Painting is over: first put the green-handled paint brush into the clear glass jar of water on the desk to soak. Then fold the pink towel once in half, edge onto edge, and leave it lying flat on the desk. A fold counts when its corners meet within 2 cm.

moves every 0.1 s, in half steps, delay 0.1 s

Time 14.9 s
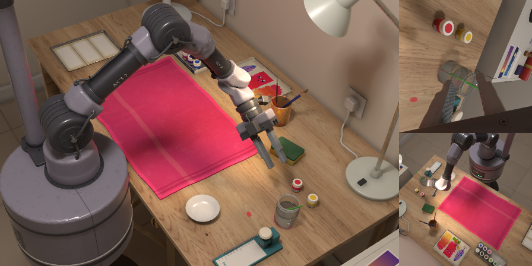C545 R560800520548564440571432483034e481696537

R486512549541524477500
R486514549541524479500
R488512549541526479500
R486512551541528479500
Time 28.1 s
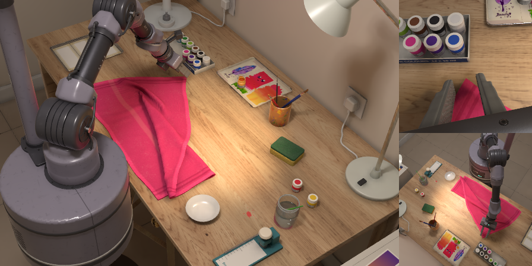C545 R491826655540582540571500429034e446711578

R500520500
R500516500
hold
hold
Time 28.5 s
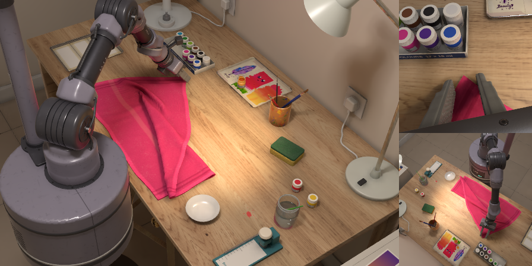C545 R491830655540582540571500429034e446713579

hold
hold
R500504500500500500495
hold
hold
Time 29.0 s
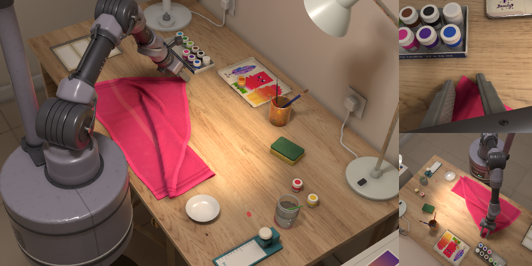C545 R491830655541582541571500429034e446714579

hold
hold
R500502500500500500495
hold
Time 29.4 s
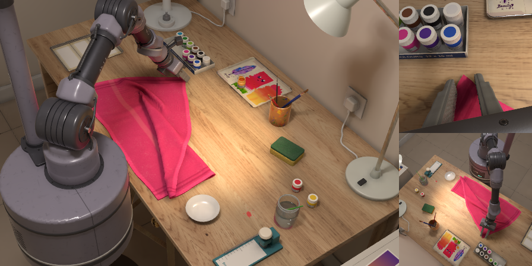C545 R491830655541582541571500429024e446713579

R500504500500500500495
hold
R500502500500500500495
hold
